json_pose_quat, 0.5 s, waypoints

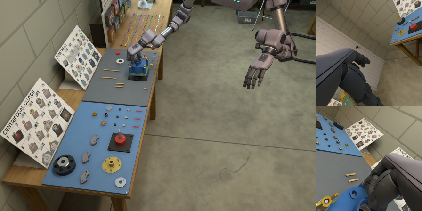R 477 -443 129, 27 -10 -96, 90 -33 29, 0, tips 21 44 81, 20 45 124, 5 43 74, -11 40 66, -27 38 60. L 522 386 407, 26 20 -94, -95 24 -21, 96, tips 15 12 123, 26 -105 124, 5 -106 125, -16 -106 122, -40 -102 103. Base. Camera 1569 616 1213, -57 -43 -70, -61 80 0
{"right": {"position": [0.477, -0.443, 0.129], "rotation": [0.121, 0.810, 0.567, 0.084], "gripper": 0.000, "thumb": [0.021, 0.044, 0.081], "index": [0.020, 0.045, 0.124], "middle": [0.005, 0.043, 0.074], "ring": [-0.011, 0.040, 0.066], "little": [-0.027, 0.038, 0.060]}, "left": {"position": [0.522, 0.386, 0.407], "rotation": [0.168, -0.616, 0.770, -0.004], "gripper": 0.096, "thumb": [0.015, 0.012, 0.123], "index": [0.026, -0.105, 0.124], "middle": [0.005, -0.106, 0.125], "ring": [-0.016, -0.106, 0.122], "little": [-0.040, -0.102, 0.103]}, "base": [0.000, 0.000, 0.000]}

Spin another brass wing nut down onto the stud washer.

{"right": {"position": [0.491, -0.457, 0.142], "rotation": [0.123, 0.808, 0.570, 0.083], "thumb": [0.022, 0.043, 0.080], "index": [0.021, 0.047, 0.125], "middle": [0.005, 0.043, 0.075]}, "left": {"position": [0.522, 0.387, 0.407], "rotation": [0.164, -0.618, 0.769, -0.002]}, "base": [-0.001, 0.000, 0.000]}
